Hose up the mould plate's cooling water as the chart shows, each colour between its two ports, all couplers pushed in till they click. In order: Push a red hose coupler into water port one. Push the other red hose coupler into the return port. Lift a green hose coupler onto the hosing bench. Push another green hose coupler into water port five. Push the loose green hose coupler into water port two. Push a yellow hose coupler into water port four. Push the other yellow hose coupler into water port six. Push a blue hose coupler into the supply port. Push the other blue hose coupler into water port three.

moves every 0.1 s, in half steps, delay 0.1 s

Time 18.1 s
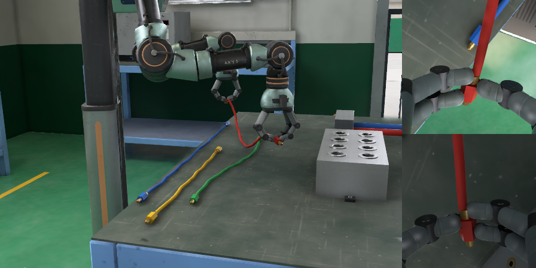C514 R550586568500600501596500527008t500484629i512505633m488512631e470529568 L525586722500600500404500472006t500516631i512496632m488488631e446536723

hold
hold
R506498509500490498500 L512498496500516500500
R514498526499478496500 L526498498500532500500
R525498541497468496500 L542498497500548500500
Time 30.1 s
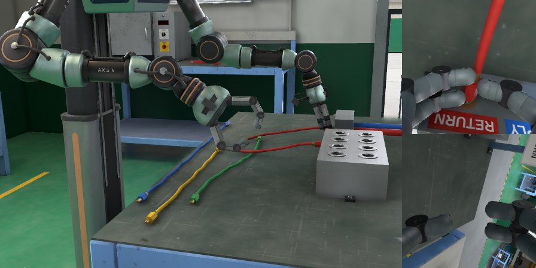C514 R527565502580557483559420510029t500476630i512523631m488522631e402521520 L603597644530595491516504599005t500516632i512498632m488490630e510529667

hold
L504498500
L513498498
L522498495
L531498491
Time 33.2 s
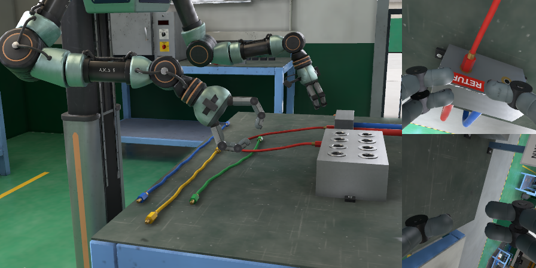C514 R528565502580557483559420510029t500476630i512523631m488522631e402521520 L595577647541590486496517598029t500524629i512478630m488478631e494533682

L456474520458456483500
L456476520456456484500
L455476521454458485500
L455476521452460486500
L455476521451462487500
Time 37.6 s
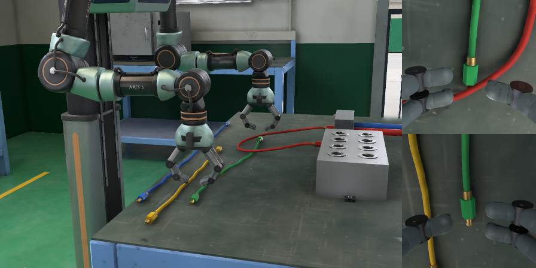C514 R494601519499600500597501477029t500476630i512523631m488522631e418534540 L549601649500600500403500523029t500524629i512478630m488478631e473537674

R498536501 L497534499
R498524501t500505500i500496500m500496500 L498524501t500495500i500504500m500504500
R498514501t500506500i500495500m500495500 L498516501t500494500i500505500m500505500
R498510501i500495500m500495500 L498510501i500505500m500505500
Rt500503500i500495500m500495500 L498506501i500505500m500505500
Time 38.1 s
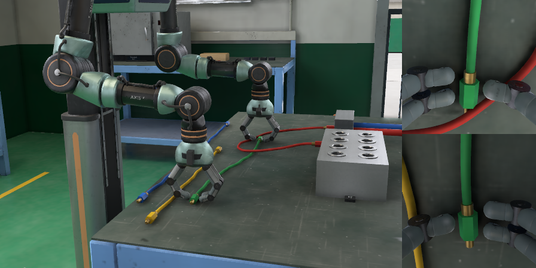C514 R494609519499600500597501477022t500481630i512519631m488519631e420534541 L548609649500600500403500523022t500520629i512481630m488481631e474537673

Rt500502500i500495500m500495500 Lt500502500i500505500m500505500
R500500500t500502500i500495500m500495500 Li500505500m500500499
Rt500498500i500495500m500499500 Li500505500
Ri500495500m500501500 Li500505500m500498500
Rt500502499i500499499m500498499 Li500505500
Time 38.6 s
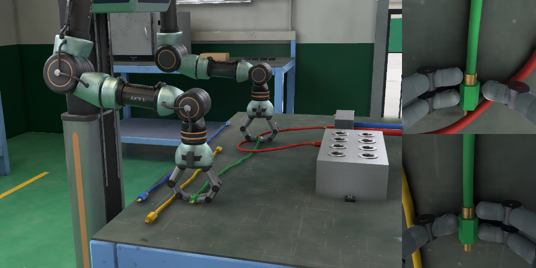C514 R494609519499600500597501477015t500482630i512513631m488514631e420534541 L549609649500600500403500523019t500521628i512488631m488483630e474537672

Rt500508496i500497497m500494497 Li500505500
Rt500513493i500494496m500490495 Li500505500
Rt500510495m500492497 Li500505500
Rt500508496i500494498 L496502502i500506500
R499490503 L496494500i500506499
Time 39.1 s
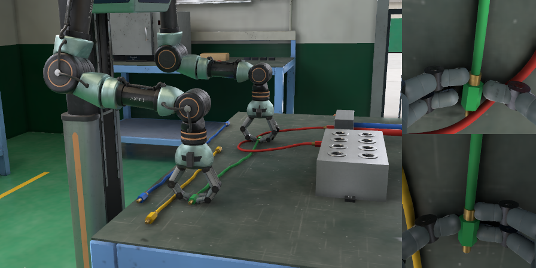C514 R494610519499600500597501477011t500485628i512511629m488513630e420534541 L549609649500600500403500523017t500521629i512493631m488483631e474537672

R500480504i500494498m500492497 L496486500i500506499
R500470504t500508496 L496474497t500494499i500503497m500503499
R499460507 L497460495m500504499
R499436512 L495436491t500493499i500502498
R502416513 L495416489t500495498i500504498m500503499
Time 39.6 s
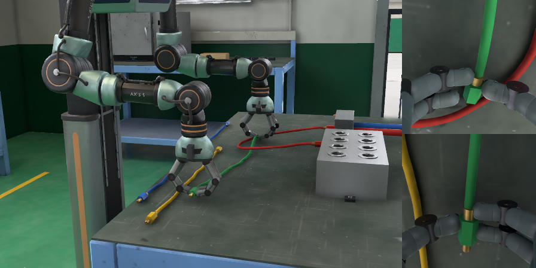C514 R494603520499600500597501477010t500484629i512510629m488513630e418534541 L548603648500600500403500523012t500519629i512495631m488485630e472537672

R502414513t500510495i500493497m500491497 L495414489t500495498
R501426511502500499500t500511494m500490496 L495426491
R501458506t500512493i500491496m500489495 L497458495i500506497m500502500
R499486503500500500500t500513493 L497484499t500495498i500507496
Lm500502499
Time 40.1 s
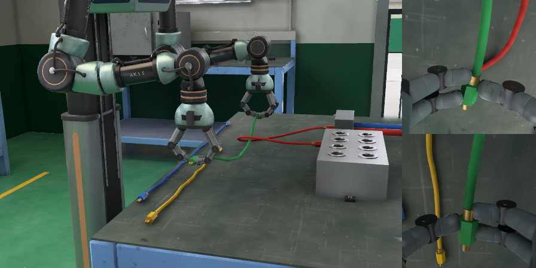C514 R495586522500600500597500477009t500485629i512509629m488512630e417533539 L547586646500600500403500523009t500517629i512494632m488487629e473537671

R498498501m500489495 Lt500494498i500508496m500503499
Rt500513492 Lt500493497 B500500501
Li500509496m500504499 B500503511
Lt500492496i500509495 B500507528
Lt500491496i500510494m500505498 B500512546
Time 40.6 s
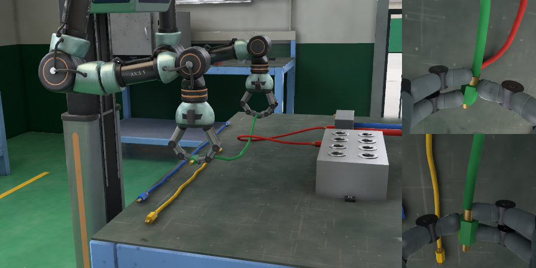C514 R497586524500600500598500479009t500485630i512509629m488512630e420534540 L547586648500600500402500521008t500516630i512496633m488488630e471537673

Lt500490495m500506497 B500515557
Li500511493 B500515557
Lt500489494m500507497 B500512547
B500507530
Li500511493
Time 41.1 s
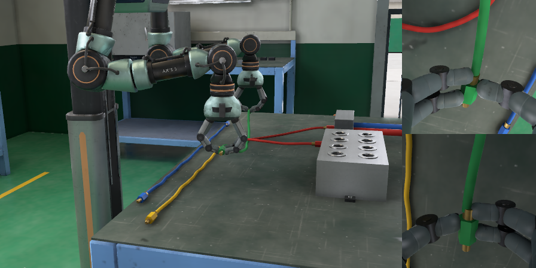C514 R514586543500600499600500496009t500485630i512509629m488512630e435534544 L541587674500600499400500504007t500516630i512496632m488488630e462537684

hold
hold
hold
hold
hold
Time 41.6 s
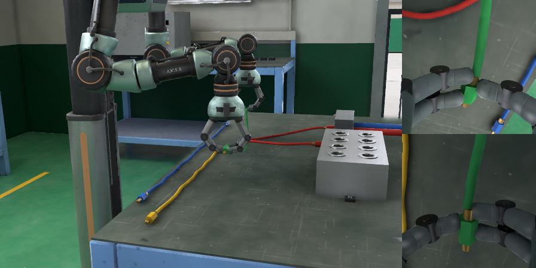C514 R514586542500600500600500497009t500485630i512509629m488512630e435534544 L540586674500600500400500503007t500516630i512496633m488488630e462537683

hold
hold
hold
R513500503500484500500 L507498496500508500500
R531500506499468498500 L519498493500518500500
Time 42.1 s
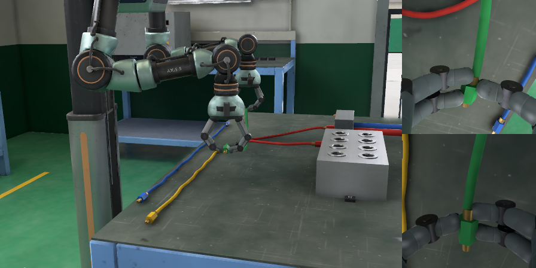C514 R514586543500600500600500498009t500485630i512509630m488512630e436534544 L540586674500600500400500503007t500516630i512496633m488488630e463537683

R546500510499454498500 L529498492500526500500
R556502509499444498500 L535500490500532500500
R561502510499438498500 L538498486500534500500
R561500510498436499500 L537496484499534498500
R559500511498438499500 L536496486499534498500
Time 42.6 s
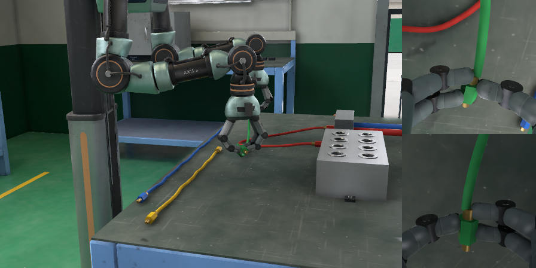C514 R526587545501600500592499538009t500485630i512509630m488512630e447536550 L548586672500600500403500526007t500516630i512496633m488488630e470537680

R559500513499436496500 L536498488500534500500
R559502513499436496500 L538498487500534500500
R559502511498438499500 L536498486500534500500
R561504510498438499500 L536498486499534498500
R564510507497438497500 L538496486499534498500
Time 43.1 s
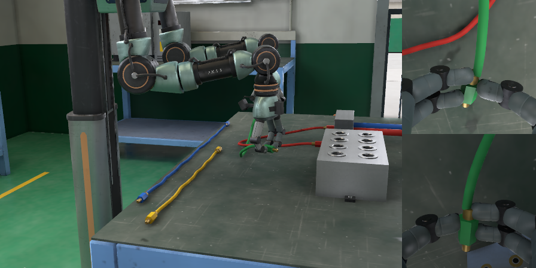C514 R544588548503600499553499584009t500485630i512509630m488512630e465536557 L559586668500600500417500556007t500516630i512496632m488488630e481536676

R568528504497446497500 L536496488500534500500
R568546498498456499500 L534498489500534500500
R550548494498474499500 L528498490500526500500
R528536495499490498500 L518498491499516498500
R510518497 L505496496499508498500
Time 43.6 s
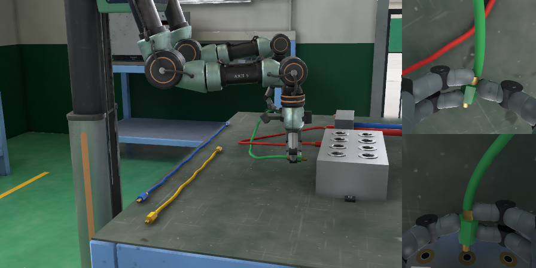C514 R559596549504600499519501598009t500485630i512509630m488512630e477534557 L568586665500600500434500575006t500516630i512497632m488488630e489534674

hold
Lt500490494i500509494
Lt500492495i500508495m500505498
hold
hold
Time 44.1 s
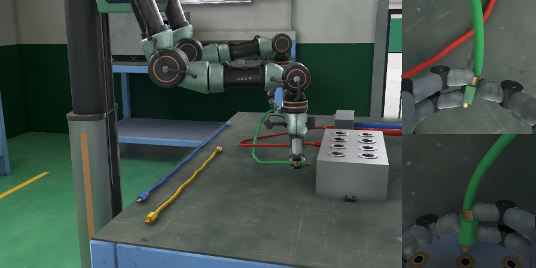C514 R560599548505600499519500598009t500485630i512509630m488512630e479533557 L568586665500600500437501578007t500516630i512497632m488488630e489533674

R507498496
R517498493
R521498492
R517498495
R514498496498498499500
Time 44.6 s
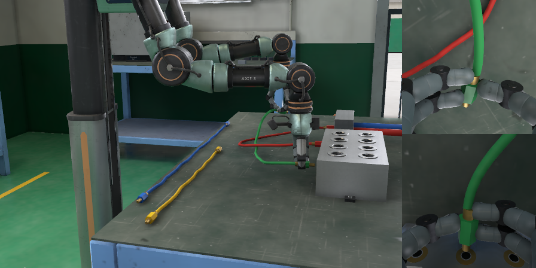C514 R563599547504600499519500598009t500485630i512509630m488512630e482532556 L569586665500600500437501578007t500516630i512497632m488488630e489533674

R511498495
R509496495500500500500
R509496495
R509496495
hold
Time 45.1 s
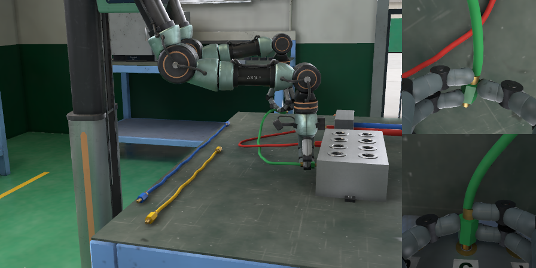C514 R566599547504600498518501598009t500485630i512509630m488512630e485530556 L568586665501600500437501578007t500516630i512497632m488488630e489533674

hold
R515496494
R525496491
R530496488
R534494487t500514492i500491495m500488495
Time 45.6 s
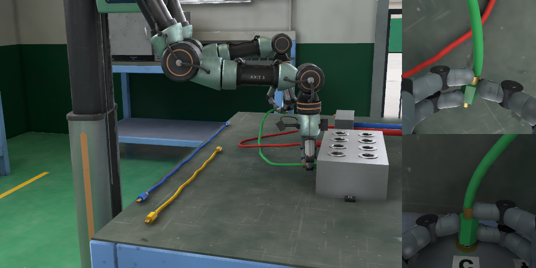C514 R568600546503600499518501598008t500485630i512509630m488512630e488529555 L568586665501600500437501578007t500516630i512497632m488488630e489533673

R536492486 L501500498
R536492486
hold
R526494491
R517494493
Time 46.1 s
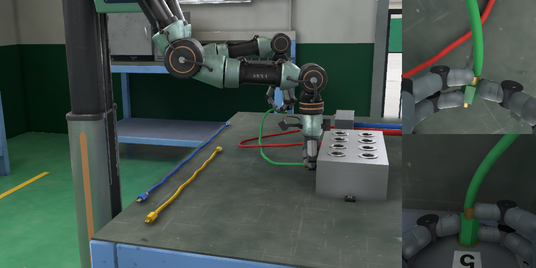C514 R569599546503600499518501598008t500486629i512510630m488512631e490528555 L568586665501600500437501578007t500516630i512497632m488488630e489533673

R506494498
R498496501
R492496502
R490496503
hold
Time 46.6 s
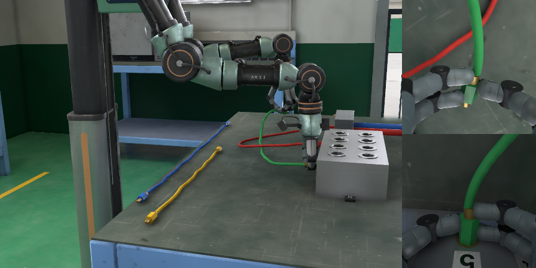C514 R569599546505600498518501598008t500486630i512509630m488512631e487530555 L569586665500600500437500578007t500516631i512497632m488488630e490533673

Rt500512492i500491496m500488494
Rt500513491i500490495 Lt500490495i500509495m500506498
Rt500513492 Lt500488493i500511493m500507496
R496498501t500509494i500495497m500492495
R498498501t500500498i500504500m500501498 Lt500491495i500508495m500505498
Rt500494500i500510501m500507500
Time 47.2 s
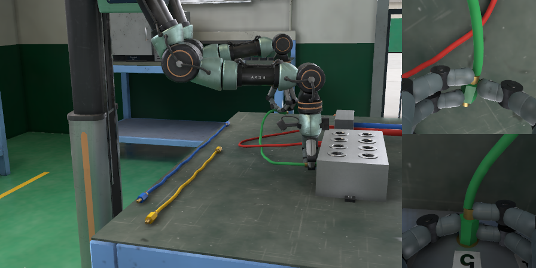C514 R569599546505600498518501598008t500486630i512509630m488512631e487530555 L569586665500600500437500578006t500516631i512497632m488489630e489534673

R498496499t500493500i500511501m500508500
R494488500t500494500i500510501m500508500
R490474503t500497500i500504500m500504500
R481442505499504496500m500501500
R472412504500510492500t500498500i500501500m500502500
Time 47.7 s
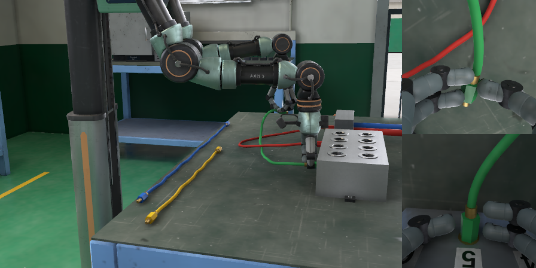C514 R567596546505600498518501598026t500478630i512521631m488521631e484531556 L569586665500600500437500578006t500516631i512497633m488489631e489533673

R464412496503526481500
R463434485506538469500
R467454478510546462500i500501500
R472466474514546461500
R475472476517546462500
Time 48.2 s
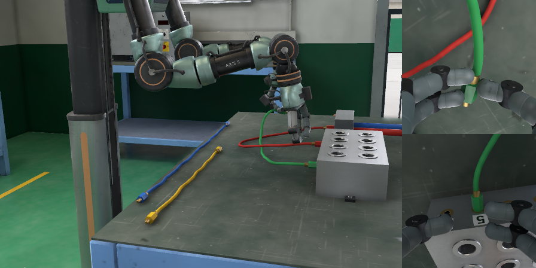C514 R560578543528596499544488589029t500476629i512522631m488523631e463536549 L568586665500600500437501578006t500516631i512497632m488489631e489533673

R475474476519544462500
R475476476522544461500
R475476478524540460500
R475476478527538462500
R473476478529538461500
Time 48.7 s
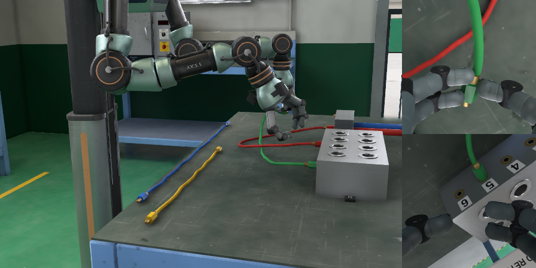C514 R555572536558582500564455562029t500476629i512522631m488523631e440532534 L569586665500600500437501578006t500516631i512497632m488489631e489533673

R475476476533536462500
R477478477533532462500
R480480481528526467500
R484484488522520475500
R490490494515512486500
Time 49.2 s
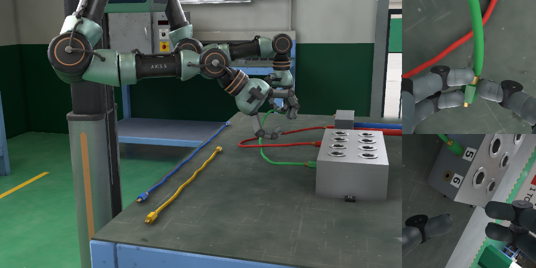C514 R551566531578562500560425529029t500476629i512522631m488523631e426523523 L569586665500600500437500578006t500516631i512497632m488489631e489533673

hold
R500498500499500498500
hold
hold
hold
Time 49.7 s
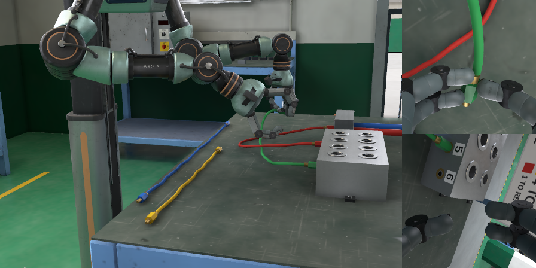C514 R550565530582557500556420521029t500476629i512522631m488523631e423521522 L569586665500600500437500578006t500516631i512497632m488489631e489533673

hold
R497498503
Lm500505497
R497496503 Lt500489494i500510494m500506497
Lt500488493i500511493m500507496
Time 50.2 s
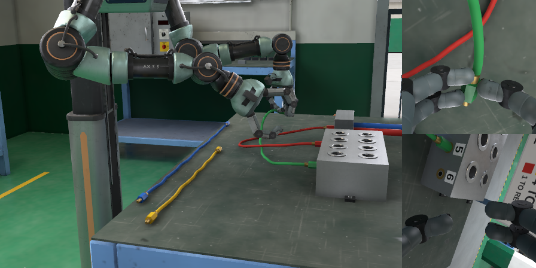C514 R550565530582557500556420522029t500476629i512522631m488523631e423521522 L569586665500600500437500578006t500516631i512497632m488489630e489533673

hold
hold
B499496496
B495486484
B490472467
